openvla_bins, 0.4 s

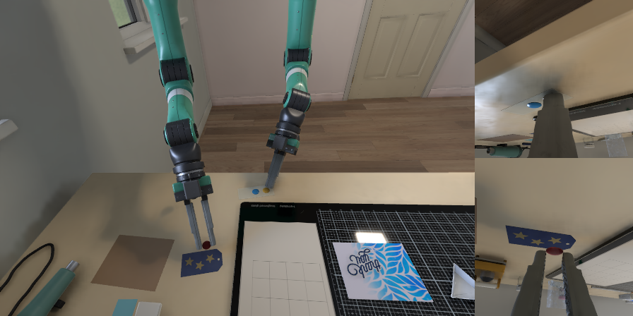R -69 181 473, 23 97 -8, 97 -22 13, 18. L 93 73 617, -30 95 3, 85 29 -45, 0. Base. Camera 473, -8 -76 -64

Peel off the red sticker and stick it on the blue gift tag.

123 148 129 132 133 133 34 128 128 128 128 128 128 0 128 128 128
